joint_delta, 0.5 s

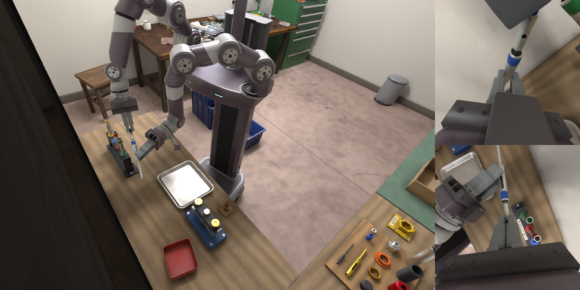R joints 0 37 10 106 46 24 78, 490 -127 1007, 17 29 -94, 86 -50 0, 6. L joints -41 65 25 90 43 -78 -72, 535 -31 951, 98 2 -20, -18 -32 -93, 16. Torso joints 809. Base. Camera 884 521 1625, -62 -36 -70, -57 81 9

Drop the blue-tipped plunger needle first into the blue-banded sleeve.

R485513498487500497514494 L500500500500500499500484 B500500500
